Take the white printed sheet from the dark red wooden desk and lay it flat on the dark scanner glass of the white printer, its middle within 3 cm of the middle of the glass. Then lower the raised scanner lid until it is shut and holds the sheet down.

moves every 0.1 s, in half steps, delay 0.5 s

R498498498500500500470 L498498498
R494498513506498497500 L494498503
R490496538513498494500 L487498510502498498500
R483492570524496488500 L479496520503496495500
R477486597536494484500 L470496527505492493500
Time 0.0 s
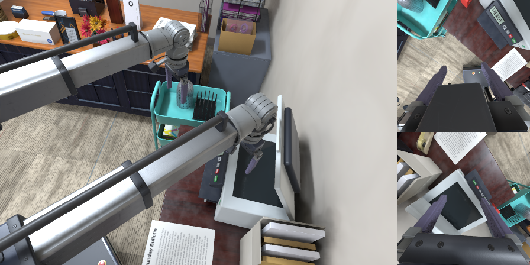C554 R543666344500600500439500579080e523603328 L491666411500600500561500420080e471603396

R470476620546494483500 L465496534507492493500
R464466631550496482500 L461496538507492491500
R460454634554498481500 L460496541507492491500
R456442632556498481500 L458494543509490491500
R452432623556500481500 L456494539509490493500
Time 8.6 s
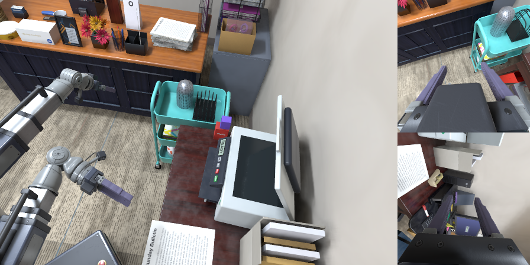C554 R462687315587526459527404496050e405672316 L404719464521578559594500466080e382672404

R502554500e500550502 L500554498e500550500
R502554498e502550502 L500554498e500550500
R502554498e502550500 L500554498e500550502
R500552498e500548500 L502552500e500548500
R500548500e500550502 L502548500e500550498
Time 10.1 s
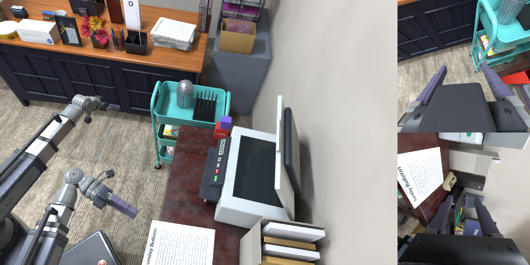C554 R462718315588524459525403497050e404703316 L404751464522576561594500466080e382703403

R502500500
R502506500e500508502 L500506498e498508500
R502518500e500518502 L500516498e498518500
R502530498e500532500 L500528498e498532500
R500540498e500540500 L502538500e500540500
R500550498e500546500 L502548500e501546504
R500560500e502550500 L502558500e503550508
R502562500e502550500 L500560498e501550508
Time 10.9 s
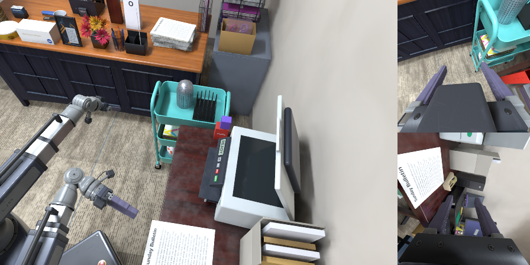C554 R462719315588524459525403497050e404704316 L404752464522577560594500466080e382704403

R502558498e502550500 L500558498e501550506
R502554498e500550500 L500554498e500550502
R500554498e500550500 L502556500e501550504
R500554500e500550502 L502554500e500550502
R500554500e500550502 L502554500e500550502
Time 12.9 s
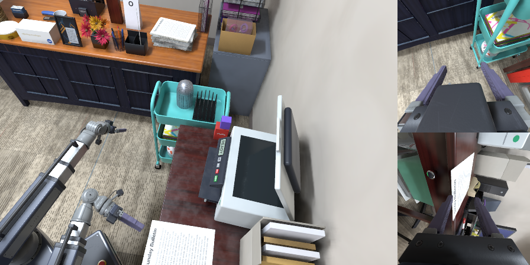C554 R462768315587526459527404496050e405753316 L404800464521578559594500466080e382753404

hold
hold
R517500493
R534500485
R547500478
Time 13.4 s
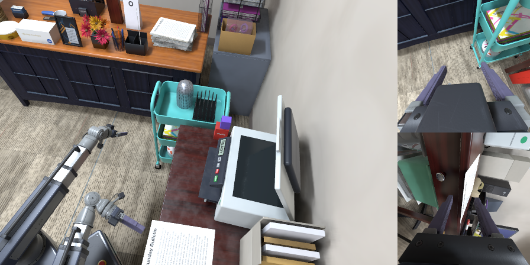C554 R462774315588524458525403497050e404759316 L404807464522577561594500466080e382759403

R549500476
R542500481500500500500
R532500485
R517500491
R507498495
hold
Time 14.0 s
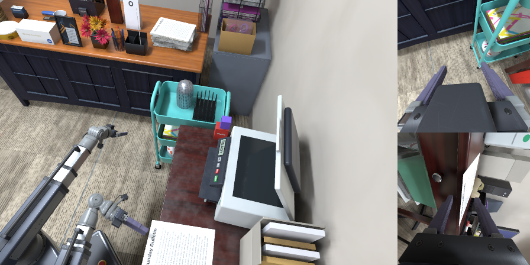C554 R468774312588525458526403497050e410759313 L404807464522577561594500466080e382759403

R500498500500500500460
R500500500500500500460
R500500500500500500460
hold
hold
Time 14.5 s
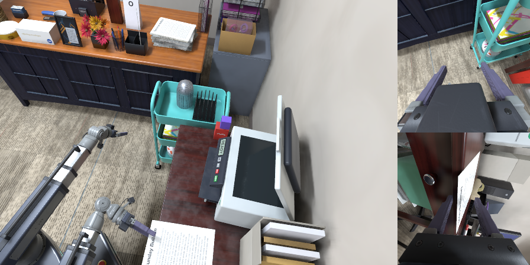C554 R473774310588525458526403497050e413759311 L404807464522577561594500466080e382759403

hold
hold
R502498498500500500460
R502498498500500500464
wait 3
R500500500
hold
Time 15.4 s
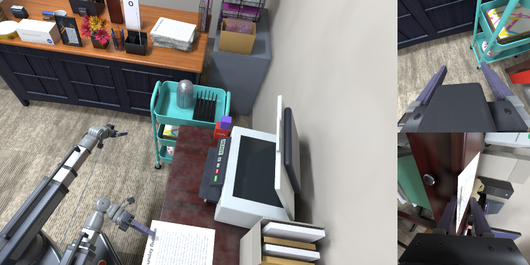C554 R473774310588525458526403497023e413759311 L404807464522577561594500466080e382759403

hold
R500498500 L500496498
R500494500e500494502 L500492498e498494500
R500486498e500486500 L500484500e498486500
R500476498e500476500 L500474500e500476502
R502468498e500470500 L500466500e500470500
R502460500e500462502 L500460498e500462500
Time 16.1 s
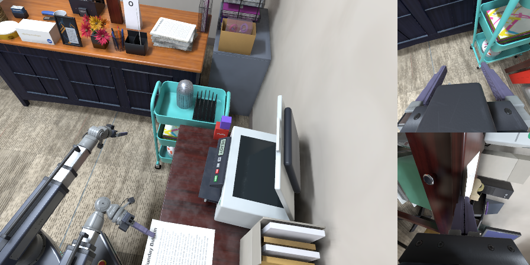C554 R473774310588525458526403497000e413759311 L404807464522577561594500466080e382759403

R502454500e500456502 L502452500e500456498
R500446500e500452502 L502446500e500452498
R500440498e498450502 L502438500e497450494
R500436498e498450502 L500434498e497450492
R500440498e500450502 L500438498e497450494
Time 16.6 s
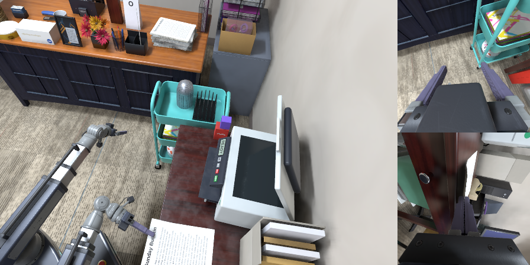C554 R473770310588525458526403497000e413753311 L404802464522577561594500466080e382753403

R502442500e500450502 L500440500e497450496
R502442500e500450502 L500440500e498450498
R502442500e500450502 L500440500e498450498
R500444498e500450502 L502440498e500450498
R500444498501500504500e500450502 L502442500e500450500
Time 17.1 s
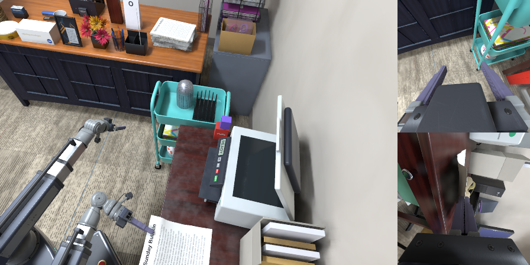C554 R473757310588523458525403497000e413741311 L404789464522575562594500466080e382741402

R500446500e500450502 L502442500e500450500
R500444500e500450502 L500442500e498450500
R502444500e500450502 L500440498e498450498
R502442498e500450500 L500440498e498450498
R502442498e500450500 L502440498e498450498
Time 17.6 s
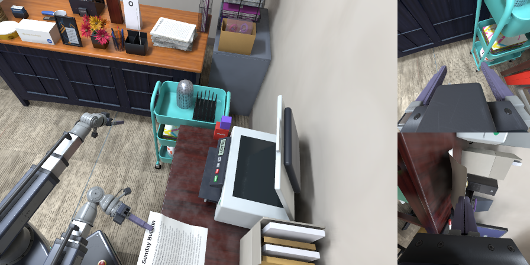C554 R473744310588523458524403497000e413728311 L404777464522575562594500466080e382728402

R500442498e500450500 L502440500e500450498
R500442500e500450500 L502440500e498450498
R500446500e500450502 L500442500e498450500
R502446500e500450500 L500442498e498450500
R502446498e500450500 L500442498e498450498
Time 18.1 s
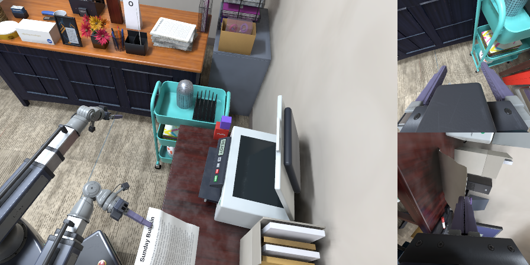C554 R473732310588523458524403498000e413716312 L404764464522575562594500466080e382716402

R502444498e500450500 L500442498e500450498
R500442498e500450500 L502438500e498450498
R500442500e500450502 L502440500e500450498
R500442500e500450502 L502440500e498450498
R502446498e500450500 L500442500e498450500
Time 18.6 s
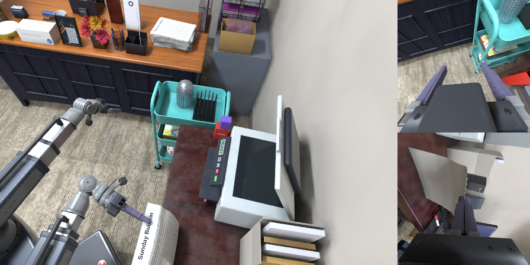C554 R473719310588523458525403498000e413703312 L404752464522575562594500466080e382703402

R502446498e500450500 L500442498e498450500
R502444498e500450500 L500440498e498450498
R500442500e500450502 L502440498e500450498
R500444500e500450502 L502442500e500450500
R500444500e500450500 L502442500e500450500
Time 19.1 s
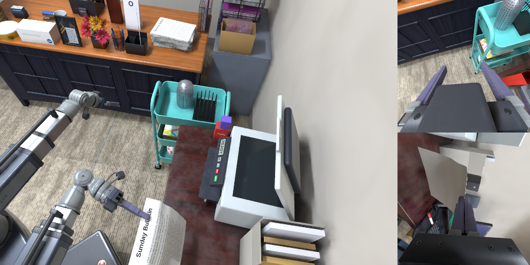C554 R473706310588523458524403498000e413691312 L404739464522575562594500466080e382691402

R502446498e500450500 L500442500e498450500
R502450498e500450500 L500446498e498450502
R502458498e502452500 L500454498e501452506
R500466498e500462500 L502464498e501462504
R500474498e500474500 L502474500e500474502
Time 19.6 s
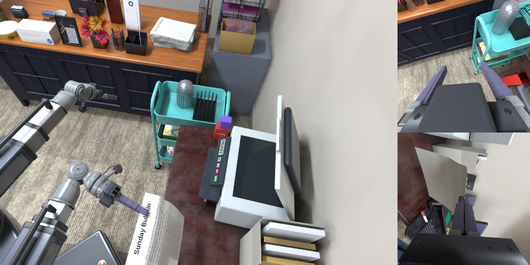C554 R473694310588523458525403498000e413678312 L404727464522575562594500466080e382678402

R500484500e500486500 L502484500e500486500
hold
L500496498
hold
R502498498
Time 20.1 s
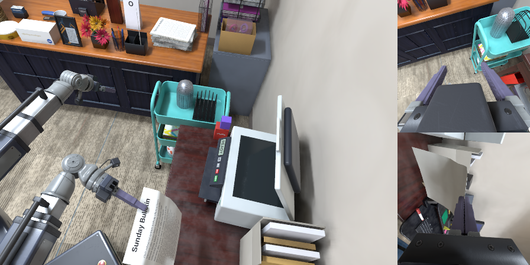C554 R473684310587525458526404497000e413668311 L404716464522577561594500466080e382668403

hold
hold
R513488506501496494500
R529476516502492488500
R545458531501488480500
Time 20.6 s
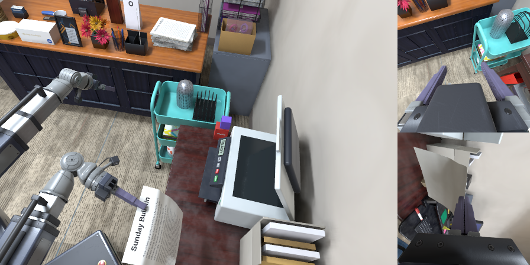C554 R473683310587525458526403497000e413667312 L404715464522577561594500466080e382667403

R555446544500484474500
R564438557499478470500
R567438566498474472500
R573454580499468480500
R581472591500464488500
